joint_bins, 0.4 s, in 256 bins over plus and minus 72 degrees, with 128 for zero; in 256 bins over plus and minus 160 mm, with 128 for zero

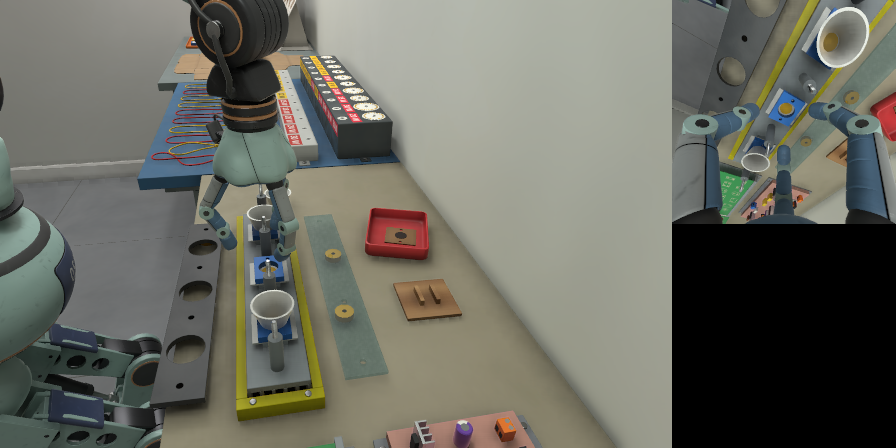R joints 42 15 118 11 39 -33, 292 -276 98, 1 0 -100, 96 -30 1, 64, tips 0 -40 146, 35 20 147, -35 20 147. Torso joints 197. Base. Camera 142 -744 414, 41 75 -52, 88 -47 1

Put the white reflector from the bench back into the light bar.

122 120 128 125 135 137 115 128 128 128 128 128 128 128 128 128 128 128 128 128
